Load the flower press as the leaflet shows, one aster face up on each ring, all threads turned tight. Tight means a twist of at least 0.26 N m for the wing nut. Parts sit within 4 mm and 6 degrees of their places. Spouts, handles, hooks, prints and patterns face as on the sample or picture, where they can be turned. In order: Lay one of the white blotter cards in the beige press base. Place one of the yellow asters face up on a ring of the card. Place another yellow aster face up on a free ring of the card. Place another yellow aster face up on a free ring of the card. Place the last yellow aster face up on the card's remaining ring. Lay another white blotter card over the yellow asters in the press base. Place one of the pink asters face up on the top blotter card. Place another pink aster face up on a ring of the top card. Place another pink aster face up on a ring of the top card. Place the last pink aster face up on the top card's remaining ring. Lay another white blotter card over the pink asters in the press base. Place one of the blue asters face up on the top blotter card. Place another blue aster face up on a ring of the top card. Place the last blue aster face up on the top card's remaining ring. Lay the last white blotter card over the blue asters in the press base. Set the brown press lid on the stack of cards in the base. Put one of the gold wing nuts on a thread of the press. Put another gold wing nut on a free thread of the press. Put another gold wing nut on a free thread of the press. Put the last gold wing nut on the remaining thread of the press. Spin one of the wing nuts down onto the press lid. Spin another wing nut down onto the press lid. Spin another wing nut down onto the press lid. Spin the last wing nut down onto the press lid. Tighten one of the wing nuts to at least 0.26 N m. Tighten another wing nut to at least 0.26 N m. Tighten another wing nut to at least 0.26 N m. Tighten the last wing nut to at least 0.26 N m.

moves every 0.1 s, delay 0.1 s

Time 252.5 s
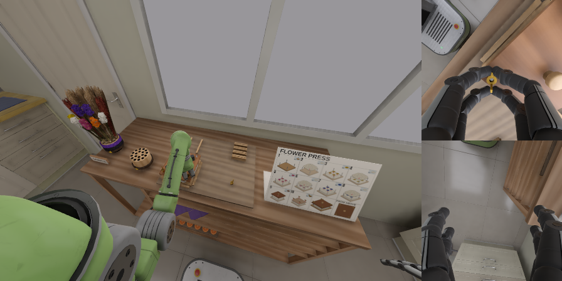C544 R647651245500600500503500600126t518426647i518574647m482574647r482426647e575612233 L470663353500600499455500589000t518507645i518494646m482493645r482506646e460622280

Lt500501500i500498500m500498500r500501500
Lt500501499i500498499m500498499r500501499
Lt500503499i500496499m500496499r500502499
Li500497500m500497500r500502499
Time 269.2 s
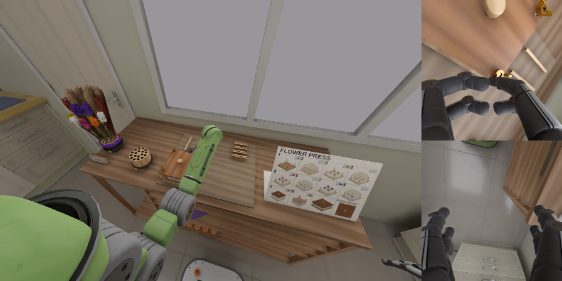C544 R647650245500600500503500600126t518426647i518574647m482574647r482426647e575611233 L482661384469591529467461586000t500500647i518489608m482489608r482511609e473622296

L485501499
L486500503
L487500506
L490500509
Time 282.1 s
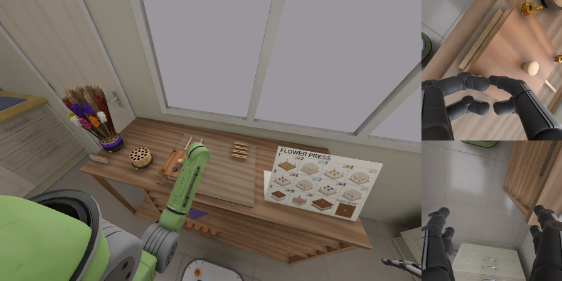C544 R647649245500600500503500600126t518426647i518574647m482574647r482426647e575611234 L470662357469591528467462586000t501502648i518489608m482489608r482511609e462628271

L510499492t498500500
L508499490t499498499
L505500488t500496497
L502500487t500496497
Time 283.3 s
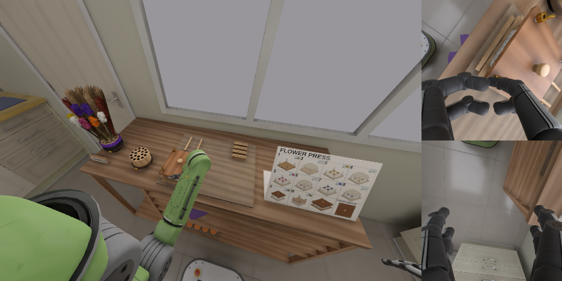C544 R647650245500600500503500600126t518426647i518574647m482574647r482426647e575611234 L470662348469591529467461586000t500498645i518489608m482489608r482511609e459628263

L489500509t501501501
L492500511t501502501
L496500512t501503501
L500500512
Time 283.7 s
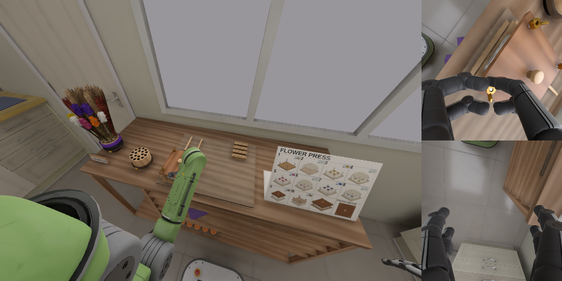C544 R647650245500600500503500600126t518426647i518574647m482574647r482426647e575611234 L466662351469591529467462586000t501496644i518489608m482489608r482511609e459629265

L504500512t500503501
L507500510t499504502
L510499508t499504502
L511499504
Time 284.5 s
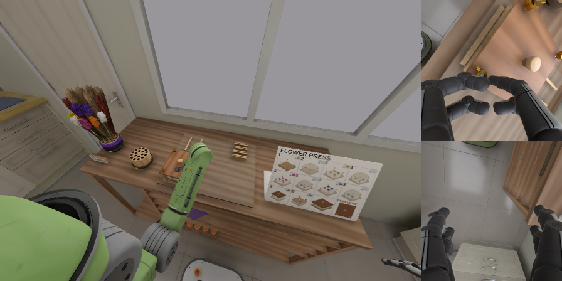C544 R647649245500600500503500600126t518426647i518574647m482574647r482426647e575611233 L472662357469591529467461586000t501502647i518489608m482489608r482511609e463628271

L504499494t499498499
L500499497t499496498
Lt499495498
Lt500494497
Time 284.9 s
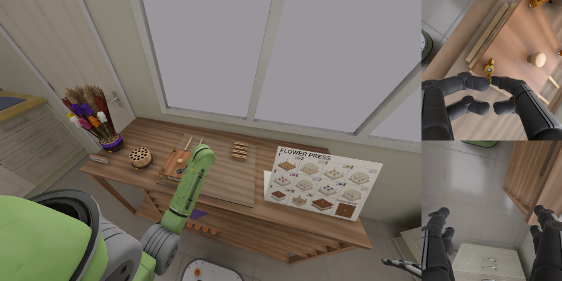C544 R647649245500600500503500600126t518426647i518574647m482574647r482426647e575611233 L474662355469591529467461586000t500504648i518489608m482489608r482511609e463627270

hold
Lt500494497
Lt500496498
hold
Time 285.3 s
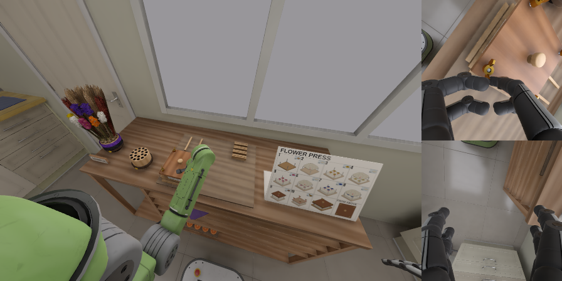C544 R647649245500600500503500600126t518426647i518574647m482574647r482426647e575611233 L474662355469591529467461586000t500501647i518489608m482489608r482511609e463627269

Lt500497498
Lt500498498
L501499495t500499499
L503499491t501498499
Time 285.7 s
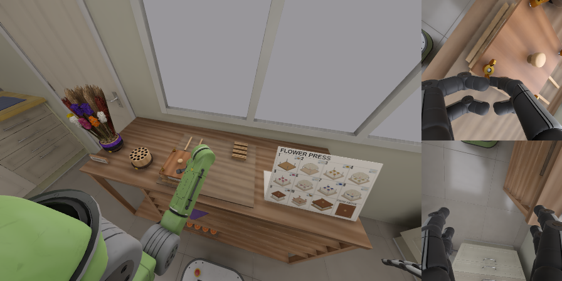C544 R647649245500600500503500600126t518426647i518574647m482574647r482426647e575611233 L474662355469591529467461586000t500500646i518489608m482489608r482511609e463627269

L501499487t501498499
L498499486t501500499
L494500487
L490500489
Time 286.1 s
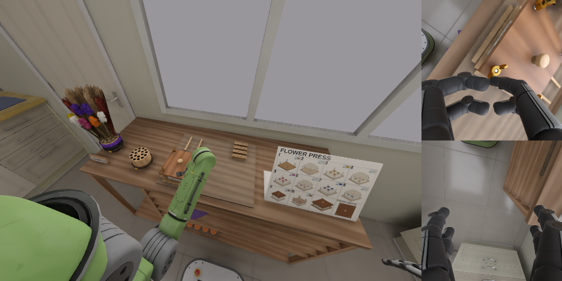C544 R647650245500600500503500600126t518426647i518574647m482574647r482426647e575611233 L474662351469591529467461586000t500503647i518489608m482489608r482511609e461627266

L487500492t500499500
L485500495
L485500500t500499500
L485500504t500498500
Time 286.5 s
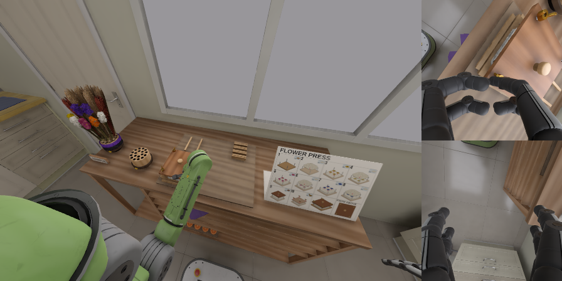C544 R647650245500600500503500600126t518426647i518574647m482574647r482426647e575611234 L470662348469591529467461586000t500502646i518489608m482489608r482511609e459628263

L488500508t501497499
L490501510t501497499
L494501512t501498500
L497500512t500500501
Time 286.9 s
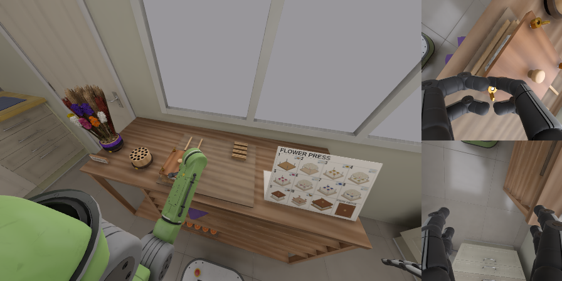C544 R647650245500600500503500600126t518426647i518574647m482574647r482426647e575611234 L466662351469591529467461586000t501497644i518489608m482489608r482511609e459628264

L502500512t499502502
L506500511t499504503
L509500509t499505503
L511499506t499505502
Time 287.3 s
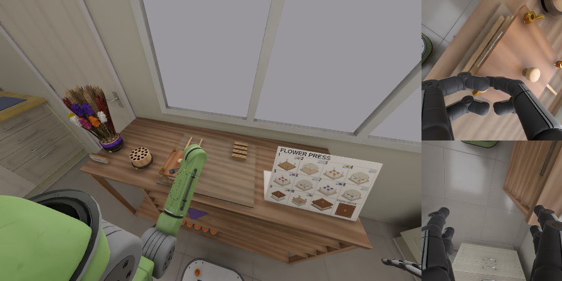C544 R647649245500600500503500600126t518426647i518574647m482574647r482426647e575611234 L467662355469591528467462586000t501495645i518489608m482489608r482511609e461628269

L512500503t498506502
L513500499
L512500495t498503501
L511499491
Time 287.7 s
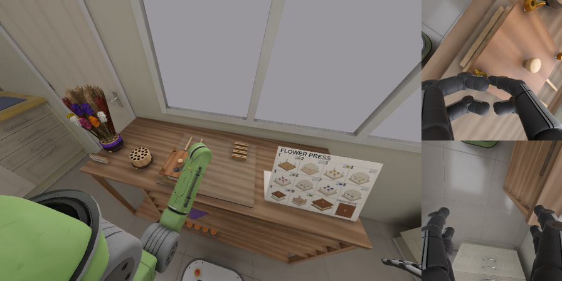C544 R647649245500600500503500600126t518426647i518574647m482574647r482426647e575611233 L471662357469591528467461586000t501501648i518489608m482489608r482511609e463627271

L507499488t499499499
L504499487
L500499486t500495498
L496499486t500493497
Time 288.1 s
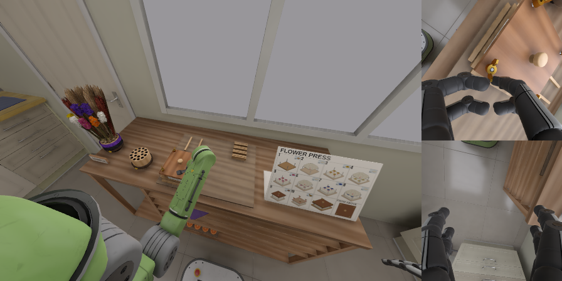C544 R647649245500600500503500600126t518426647i518574647m482574647r482426647e575611233 L475662353469591529467461586001t499505649i518489608m482489608r482511609e462627268

L492500488
L490500490t501494497
L487500493t501495498
L485500496t501497498
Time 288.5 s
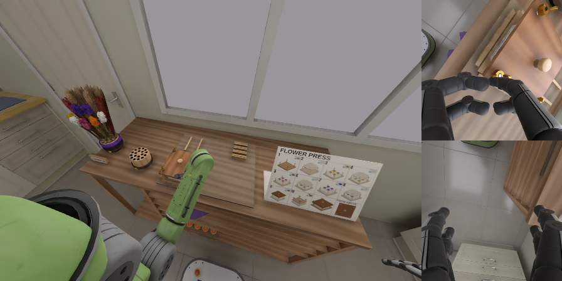C544 R647650245500600500503500600126t518426647i518574647m482574647r482426647e575611233 L473662348469591529467461586000t499501647i518489608m482489608r482511609e460628264

L485501501t501499499
L486501505
L489500508
L492500510t501501500
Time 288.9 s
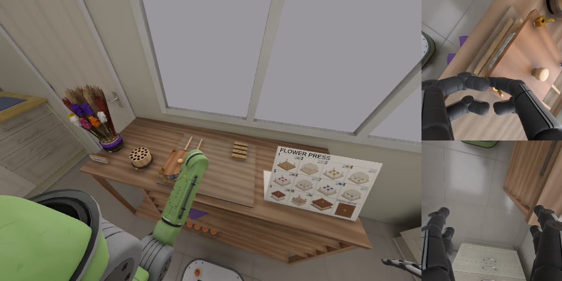C544 R647650245500600500503500600126t518426647i518574647m482574647r482426647e575611234 L467662349469591529467461586000t501496644i518489608m482489608r482511609e459628263

L496498509
L498495504t500503501
L495492503500498500500t500503502
L490491504500495500500t499504502
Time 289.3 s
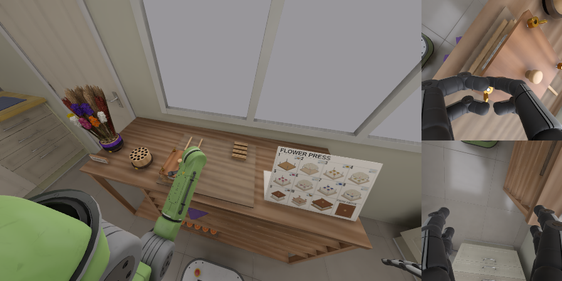C544 R647650245500600500503500600126t518426647i518574647m482574647r482426647e575611234 L466662352469591528467462586000t502494643i518489608m482489608r482511609e460628265

L481491507500490500500t500504503
L473493511500485499500t499505504
L466495515500481499500t499502502
L461497517500478500500
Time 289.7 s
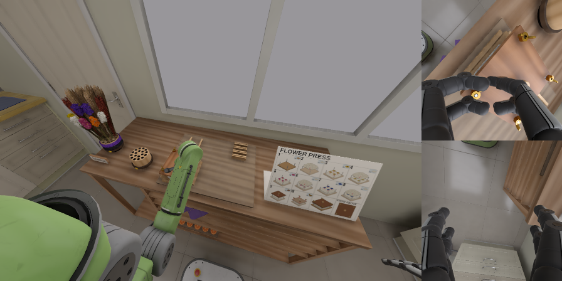C544 R647650245500600500503500600126t518426647i518574647m482574647r482426647e575611234 L459658355466591524455462581000t501499646i518489608m482489608r482511609e460626270

L461496516500478501500
L465494514500481501500
L473494510501486501500
L483496506501491501500
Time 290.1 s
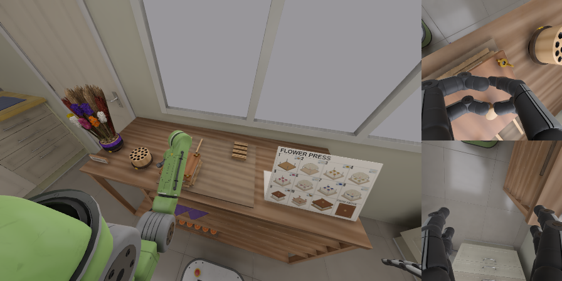C544 R647649245500600500503500600126t518426647i518574647m482574647r482426647e575611233 L444657361460591512433462565000t500500647i518489608m482489608r482511609e459622280

L491497502500495501500
hold
hold
hold
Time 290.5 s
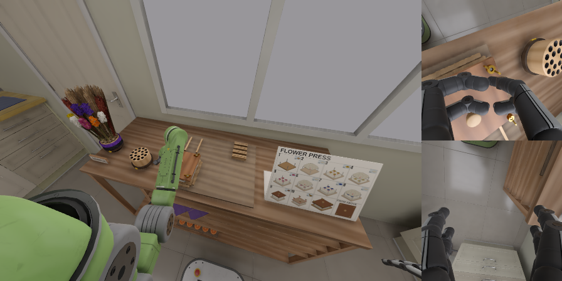C544 R647649245500600500503500600126t518426647i518574647m482574647r482426647e575611233 L439655363459591509428462558000t500500647i518489608m482489608r482511609e458620284

L492501499
L484503499501500499500
L478507498
L477511497
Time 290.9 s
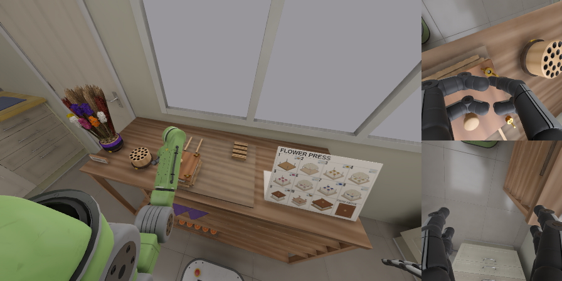C544 R647650245500600500503500600126t518426647i518574647m482574647r482426647e575611233 L436656363459591509428462558000t500500647i518489608m482489608r482511609e457621283

L483513497
L493510500
L501506504
L505501509
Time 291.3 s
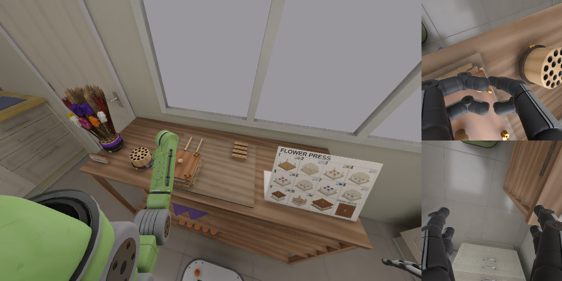C544 R647649245500600500503500600126t518426647i518574647m482574647r482426647e575611233 L430661362459591509428462558000t500500647i518489608m482489608r482511609e456623282

L507500510
L509499509
L511500505501501500500
L512500502
